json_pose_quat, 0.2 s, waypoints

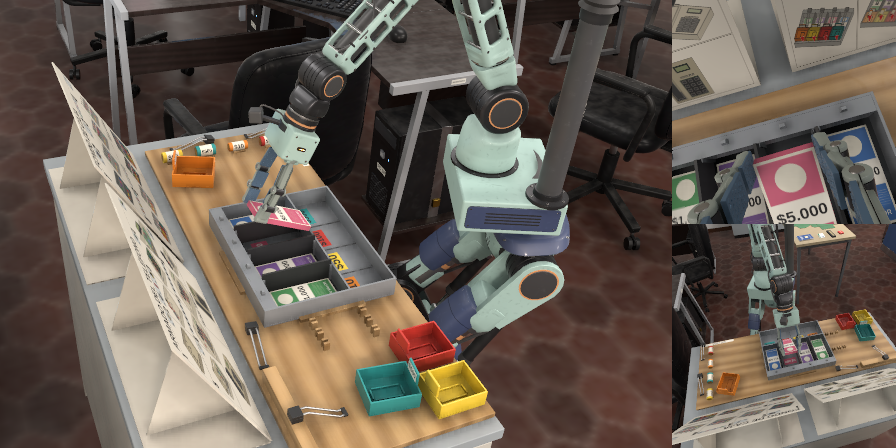R 516 236 140, 39 18 -90, 39 -92 -1, 57. Base. Camera 454 1570 1103, -6 -80 -60, -100 2 7
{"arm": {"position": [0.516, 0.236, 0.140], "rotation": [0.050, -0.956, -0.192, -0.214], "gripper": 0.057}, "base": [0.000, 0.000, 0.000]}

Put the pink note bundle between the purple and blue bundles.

{"arm": {"position": [0.517, 0.236, 0.117], "rotation": [0.052, -0.958, -0.184, -0.214], "gripper": 0.048}}
